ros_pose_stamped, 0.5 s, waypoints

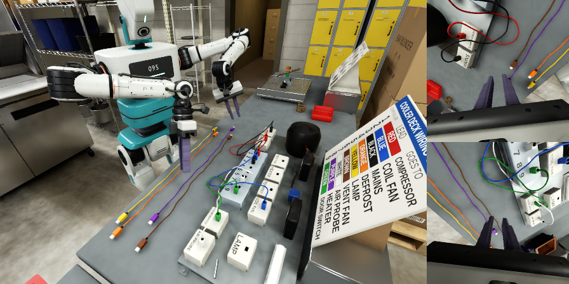R 510 -148 138, 24 -27 -93, 90 -29 32, 23. L 384 269 143, 4 36 -93, -59 -75 -31, 23. Base. Camera 971 -449 599, -60 58 -55, 71 71 -3
right_pose: {position: {x: 0.5101, y: -0.1483, z: 0.1384}, orientation: {x: 0.802, y: 0.568, z: 0.020, w: 0.184}}
right_gripper: {position: 0.0227}
left_pose: {position: {x: 0.3843, y: 0.2694, z: 0.1432}, orientation: {x: -0.934, y: 0.307, z: 0.039, w: 0.180}}
left_gripper: {position: 0.0227}
base: {forward: 0.0000, left: 0.0000, turn_left: 0.000}

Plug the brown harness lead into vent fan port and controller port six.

right_pose: {position: {x: 0.5352, y: -0.2835, z: 0.0872}, orientation: {x: 0.630, y: 0.706, z: -0.164, w: 0.280}}
right_gripper: {position: 0.0233}
left_pose: {position: {x: 0.3773, y: 0.2088, z: 0.0836}, orientation: {x: -0.809, y: 0.489, z: 0.246, w: 0.213}}
